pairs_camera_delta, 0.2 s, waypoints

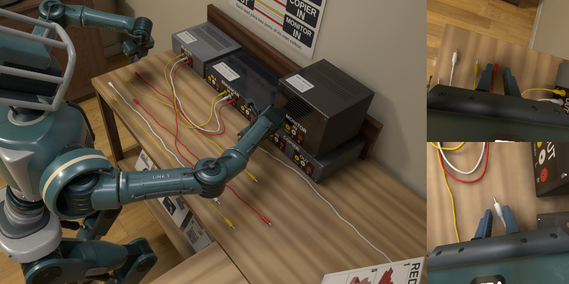R 110 -14 1347, -31 28 91, 75 -51 41, 24. L -312 -339 1525, -31 29 91, 79 -45 42, 23. Base. Camera 993, 2 -68 -73

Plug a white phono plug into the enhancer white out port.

R: position x=-4 y=+5 z=-2 rotation rx=-1.5 ry=-1.1 rz=+1.0 grip=+1 | L: position x=+0 y=+0 z=+0 | base forward=+0 left=+0 turn_left=+0.0
